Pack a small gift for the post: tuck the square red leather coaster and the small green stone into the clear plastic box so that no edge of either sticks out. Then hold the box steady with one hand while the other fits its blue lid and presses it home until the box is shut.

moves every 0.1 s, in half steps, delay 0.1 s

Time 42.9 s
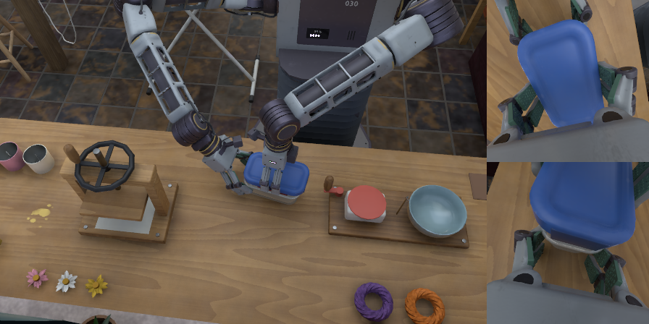C558 R498758402564574479468500405078e422676499 L516744396500600500533500595097e602656442

L505498504496498509500
L505498504490498517500
L506496505488498521500
L506496505490498522500
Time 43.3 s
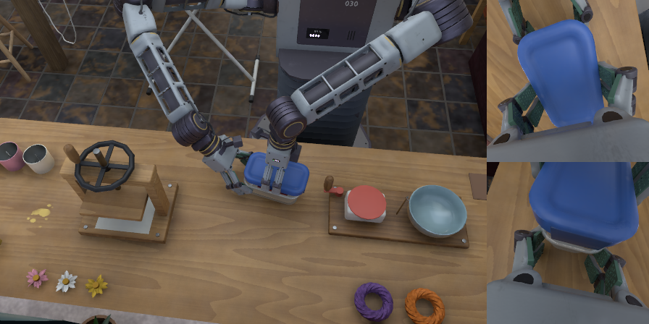C558 R498758402564574479468500405078e422676499 L516744397492600496531507595097e606653442

L505502504
L501508503498500504500
L499512502
L501510503
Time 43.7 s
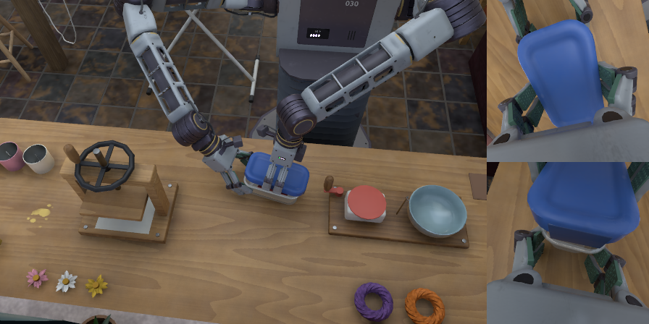C558 R498758402564574479468500405078e422676499 L516746397484598492530512595097e611651442

L498504505
L493500506
L492500503498500495500
L497504503494500489500
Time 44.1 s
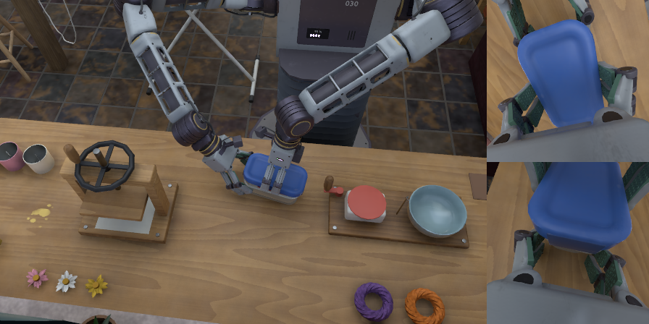C558 R498758402564574479468500405078e422676499 L515747398485599492530512595097e610652442

L498506504493500486500
L498506504495500487500
L499502497497500492500
L500498491499500497500
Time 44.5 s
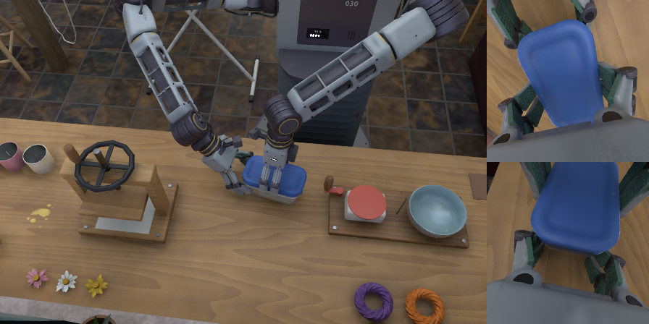C558 R498758402564574479468500405078e422676499 L515750398495599489531512594097e603652444

L501498492507500499500
L502502495512500497500
L502502496515498496500
L503504499515498496500e492546479
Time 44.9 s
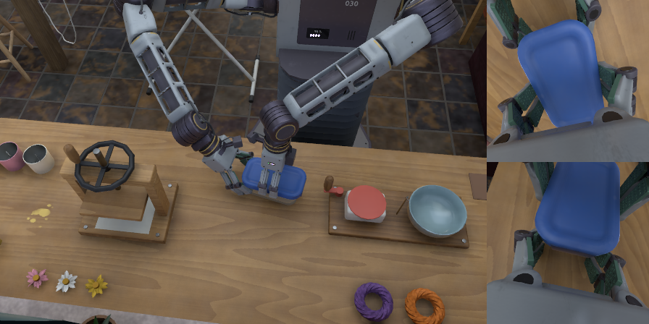C558 R498758402564574479468500405078e422676499 L514750396498600495532506595097e601655443

L504508500510498498500
L505514502506498501500e503530484
L505516502e499524487
L504520502e496524489
